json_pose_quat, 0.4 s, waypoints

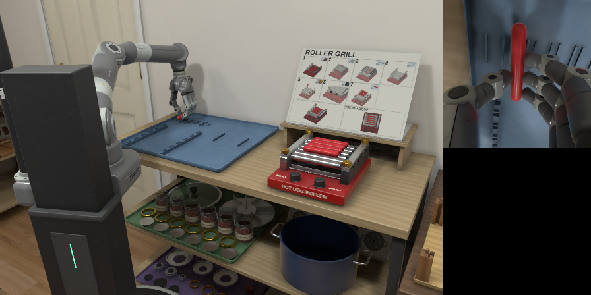R 767 -55 57, 0 -1 -100, -30 -95 1, 14, tips 0 -19 175, 30 18 178, 0 18 178, -30 18 178. Base. Camera -938 -619 620, 90 20 -39, 20 -98 -5
{"arm": {"position": [0.767, -0.055, 0.057], "rotation": [0.003, 0.988, -0.152, 0.001], "gripper": 0.014, "thumb": [0.000, -0.019, 0.175], "index": [0.030, 0.018, 0.178], "middle": [0.000, 0.018, 0.178], "ring": [-0.030, 0.018, 0.178]}, "base": [0.000, 0.000, 0.000]}

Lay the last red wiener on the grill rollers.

{"arm": {"position": [0.675, -0.164, 0.082], "rotation": [0.026, 0.999, -0.024, -0.001], "gripper": 0.000, "thumb": [0.000, -0.013, 0.173], "index": [0.030, 0.014, 0.176], "middle": [0.000, 0.015, 0.177], "ring": [-0.030, 0.015, 0.176]}}
